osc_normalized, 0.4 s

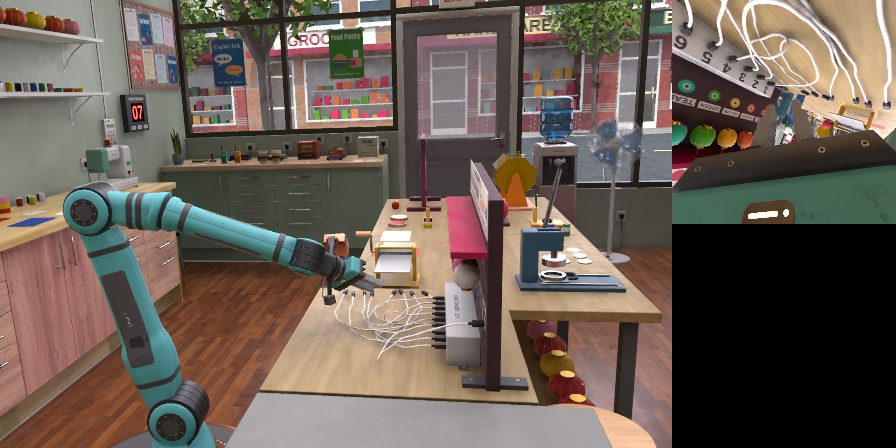R 574 195 105, 66 56 -50, -74 40 -54, 22. Camera 837 -1277 611, -23 95 -22, 97 23 -4

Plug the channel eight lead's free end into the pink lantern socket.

[-0.249, 0.394, -0.091, 0.093, 0.270, 0.367, 0.60]
